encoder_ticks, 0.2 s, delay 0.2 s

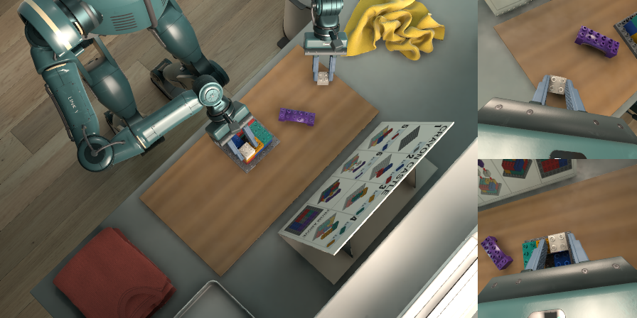R joints 73 21 -81 105 -142 88 78, 527 -26 74, 62 2 -78, 3 -100 0, 41. L joints 59 71 -70 106 -95 48 -11, 504 280 34, 43 -40 -81, -68 -74 0, 30. Torso joints 257. Base. Camera 951 -405 1711, -24 20 -95, 68 74 -2
2879,2290,1125,3239,429,3054,2933,41,2723,2852,1252,3255,966,2598,1920,30,257,0,0,2048

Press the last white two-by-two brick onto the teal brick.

2906,2306,1152,3270,466,3087,2923,60,2753,2848,1268,3281,951,2640,1977,20,257,0,0,2048
